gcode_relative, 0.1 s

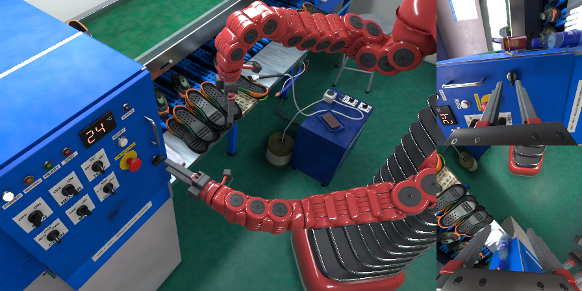R 654 -169 1169, 0 0 -100, 0 100 0, 80. L 854 7 1127, 74 -67 0, 1 0 -100, 28. Camera 780 583 1924, -8 -62 -78, -99 12 0

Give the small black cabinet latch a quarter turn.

T1 G91 G1 X0.4 Y0.5 Z-0.2
T2 G91 G1 X5.3 Y-4.9 Z-1.5 A0.0 B0.0 C-0.2 S22.0
